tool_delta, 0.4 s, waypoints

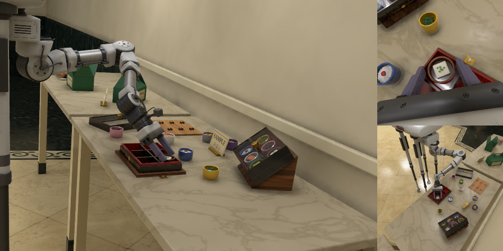R -21 489 1433, 68 69 -24, -33 0 -94, 64. Base. Camera 543, 3 25 97, 99 -11 0

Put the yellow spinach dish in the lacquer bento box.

R524499491500500500496 B500500500
